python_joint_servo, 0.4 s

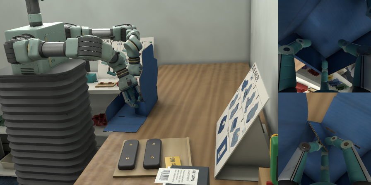R joints 93 13 -113 107 -144 94 75, 510 -46 51, 38 -13 -91, -92 3 -39, 0, tips 0 -5 146, 10 2 144, -4 3 146. L joints 85 29 -94 105 -128 103 -58, 472 107 71, -1 1 -100, -21 -98 0, 74, tips 0 45 146, 39 -22 146, -39 -22 147. Torso joints 343. Base. Camera 920 -1463 583, -26 92 -30, 97 24 -9
right.servo_j([1.625, 0.228, -1.967, 1.861, -2.520, 1.647, 1.311])
right.gripper.move(0.000)
right.move_thumb(0.000, -0.005, 0.146)
right.move_index(0.010, 0.002, 0.144)
right.move_middle(-0.004, 0.003, 0.146)
left.servo_j([1.489, 0.506, -1.644, 1.825, -2.226, 1.791, -1.010])
left.gripper.move(0.074)
left.move_thumb(0.000, 0.045, 0.146)
left.move_index(0.039, -0.022, 0.146)
left.move_middle(-0.039, -0.022, 0.147)
torso.move(0.343)
base.move(0.000, 0.000, 0.000)

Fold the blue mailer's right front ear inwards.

right.servo_j([1.616, 0.227, -1.970, 1.859, -2.523, 1.641, 1.311])
right.gripper.move(0.036)
right.move_thumb(0.000, 0.021, 0.127)
right.move_index(-0.021, -0.012, 0.118)
right.move_middle(0.027, -0.016, 0.114)
left.servo_j([1.366, 0.491, -1.667, 1.774, -2.313, 1.709, -0.991])
left.move_index(0.039, -0.023, 0.146)
left.move_middle(-0.039, -0.022, 0.146)
